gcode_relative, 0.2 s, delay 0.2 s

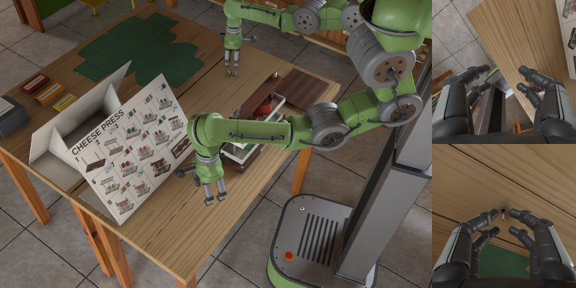R 578 -322 74, 0 0 -100, -23 97 0, 17, tips 19 -16 147, 18 16 146, -18 16 146, -18 -16 146. L 411 385 200, 0 0 -100, 70 -71 0, 49, tips 18 32 146, 18 -32 146, -18 -33 146, -18 33 146. Base. Camera 155 1017 1203, 22 -61 -76, -94 -35 0

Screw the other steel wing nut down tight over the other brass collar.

T1 G91 G1 X0.8 Y1.1 Z-20.1 A0.0 B0.0 C0.0 S16.6
